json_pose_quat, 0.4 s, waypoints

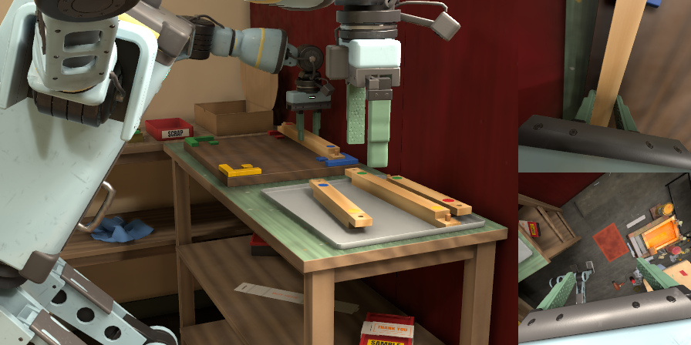R 435 -419 258, 0 0 -100, 0 -100 0, 110. L 501 621 57, 0 0 -100, -96 -27 0, 32. Base. Camera 271 -1186 428, 5 97 -25, 100 -6 -2
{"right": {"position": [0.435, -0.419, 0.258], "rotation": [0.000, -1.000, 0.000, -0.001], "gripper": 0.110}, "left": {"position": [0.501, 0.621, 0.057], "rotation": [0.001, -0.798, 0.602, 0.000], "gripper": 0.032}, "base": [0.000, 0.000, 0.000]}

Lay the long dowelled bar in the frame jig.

{"right": {"position": [0.436, -0.419, 0.258]}, "left": {"position": [0.501, 0.617, 0.063], "rotation": [-0.004, -0.798, 0.602, -0.008], "gripper": 0.020}}
